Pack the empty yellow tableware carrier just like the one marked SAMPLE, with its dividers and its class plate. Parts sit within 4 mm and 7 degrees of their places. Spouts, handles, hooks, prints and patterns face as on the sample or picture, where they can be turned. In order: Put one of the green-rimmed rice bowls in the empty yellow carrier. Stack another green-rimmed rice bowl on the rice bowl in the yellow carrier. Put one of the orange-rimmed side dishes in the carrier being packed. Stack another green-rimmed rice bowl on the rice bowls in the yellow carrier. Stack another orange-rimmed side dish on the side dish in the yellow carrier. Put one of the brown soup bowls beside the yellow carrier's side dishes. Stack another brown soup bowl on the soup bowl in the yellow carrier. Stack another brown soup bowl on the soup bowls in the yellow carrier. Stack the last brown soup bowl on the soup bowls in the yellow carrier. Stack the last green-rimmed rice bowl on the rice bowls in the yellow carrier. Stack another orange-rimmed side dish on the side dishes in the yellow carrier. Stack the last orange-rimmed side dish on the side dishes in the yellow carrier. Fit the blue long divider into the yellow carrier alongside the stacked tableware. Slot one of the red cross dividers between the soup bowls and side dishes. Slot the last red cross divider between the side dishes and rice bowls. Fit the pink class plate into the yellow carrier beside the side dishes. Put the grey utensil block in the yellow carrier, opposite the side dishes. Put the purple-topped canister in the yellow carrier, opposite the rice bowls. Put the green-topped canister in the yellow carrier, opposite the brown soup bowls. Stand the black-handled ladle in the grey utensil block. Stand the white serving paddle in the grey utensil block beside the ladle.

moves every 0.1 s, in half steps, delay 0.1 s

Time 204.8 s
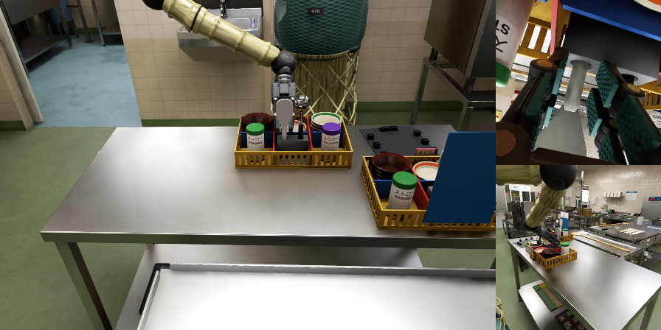C534 R522648523496564423600500494029e421553587

hold
R501496504
R503480524
R504462547498500501517
R504444557
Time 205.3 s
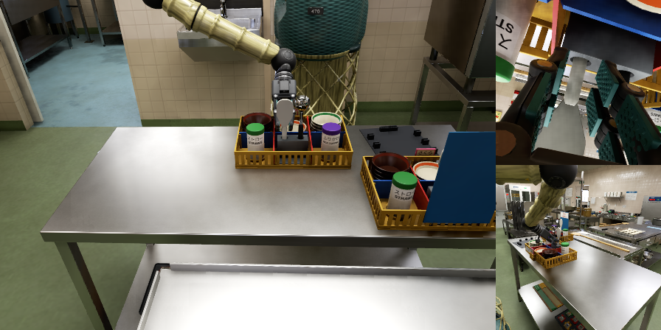C534 R522646526496564423600500494029e421552588

R504434555500500500540
R504436543500500500529
R504442528500500500531
R502444520
R502448520501500502529
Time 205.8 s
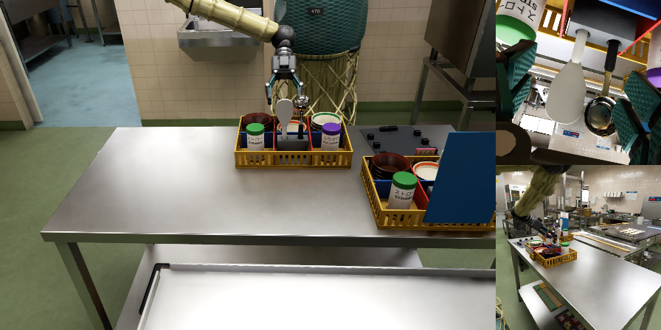C534 R523627539496563423600499495100e416541594

R503456516
R503470512
R501484504
hold
R500500500
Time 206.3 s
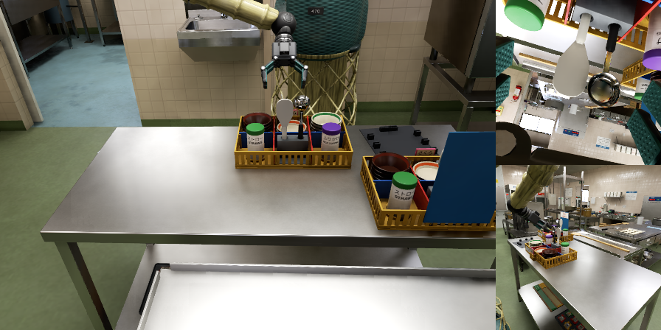C534 R523620542496563423600500494112e416536596

hold
hold
hold
hold
hold
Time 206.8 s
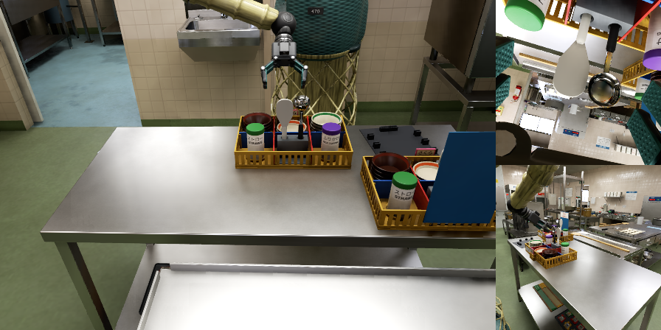C534 R523620542496563423600500494112e416536596

hold
hold
hold
hold
hold
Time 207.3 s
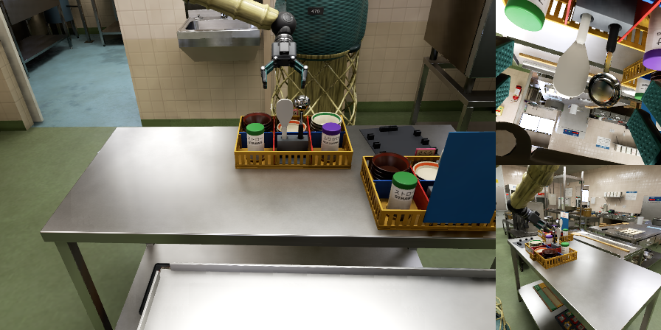C534 R523620542496563423600500494112e416536596

done
